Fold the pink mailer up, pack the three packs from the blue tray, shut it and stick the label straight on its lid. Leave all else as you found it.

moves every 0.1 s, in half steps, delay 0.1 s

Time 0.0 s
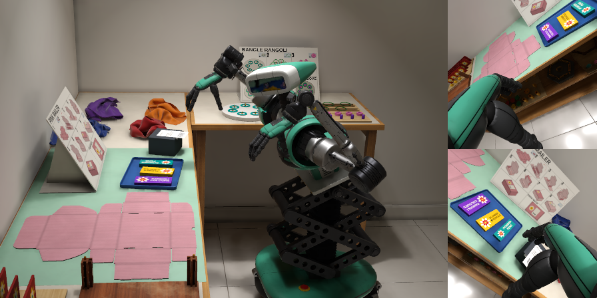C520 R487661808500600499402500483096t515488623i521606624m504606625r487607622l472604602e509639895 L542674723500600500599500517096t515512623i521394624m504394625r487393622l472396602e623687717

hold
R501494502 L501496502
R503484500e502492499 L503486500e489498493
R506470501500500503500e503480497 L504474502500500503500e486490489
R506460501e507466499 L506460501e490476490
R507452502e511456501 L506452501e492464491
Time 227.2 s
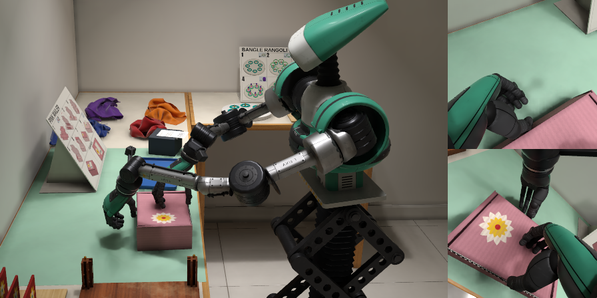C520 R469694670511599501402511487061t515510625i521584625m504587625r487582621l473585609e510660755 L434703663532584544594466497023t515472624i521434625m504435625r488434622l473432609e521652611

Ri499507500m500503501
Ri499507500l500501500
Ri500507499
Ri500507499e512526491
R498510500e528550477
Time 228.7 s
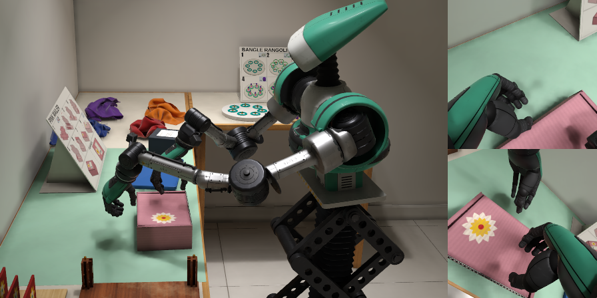C520 R466685680514599502402514486045t515517624i521577625m504576625r487576621l473578609e520674748 L435691659532586540595470490023t515472624i521435625m504435625r488434622l473432609e521648605

R455496609t500502500i500496500m500496500r500496500l500497500 L525466474492558528500
R457496608t500501500i500499500m500499500 L526470471492558528500
R460496610t500509498i500494499m500496499l500499500 L527476467492558528500
R466496612501502504500t500501500i501500500m500499500 L526480463492558527500
R475498615501504514500t500508498i500496499m500498499 L528482461492558527500
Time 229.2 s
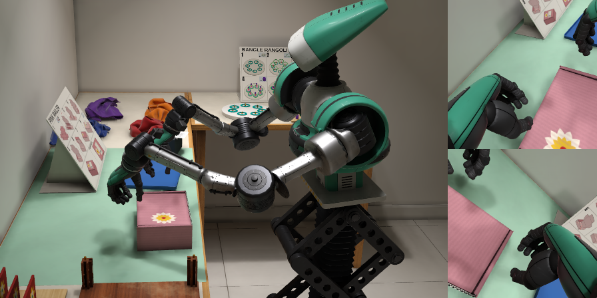C520 R454684706514599502402514486029t515525624i521569625m504569625r487570621l472572609e524670764 L442682652523595518584490447023t515472624i521435625m504435625r488434622l473432609e525649595

R488502616502506528500t500496501i500501501m500501501 L528484461492558527500
R500502615503508538500 L530486460492558528500
R508502615503508540500 L530486460492558528500
R510502615503508540500 L523490468495546522500e514494472
R510504615503508540500e621496536 L511494483496526509500
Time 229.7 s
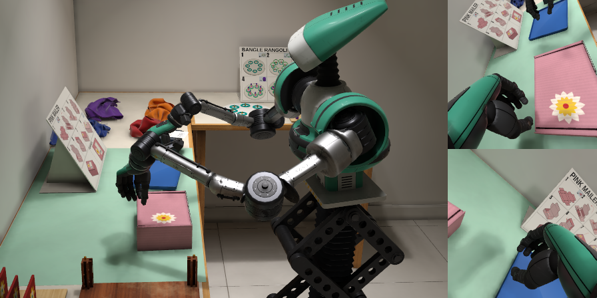C520 R448684738487599502401487492030t515525624i521569626m504569626r487570621l472572609e549665787 L449678641502600501545500411023t515472624i521435625m504435625r488434622l473432609e531649586

R516506613503510540500 L501498496498508502500
R526512613503510540500
R540512610503510540500
R557516604503510540500
R571518596503510540500
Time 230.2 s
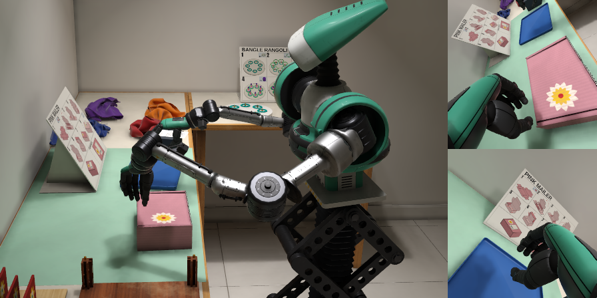C520 R451685764456590504410456497030t515524625i521569626m504569626r487570621l472572609e574668788 L450678640500600500539500408023t515472624i521434625m504435625r488434622l473432609e531648585

R581520592503510540500
R584522589503510540500
R584524587503512540500
R582524588503512540500
R579524586503510540500
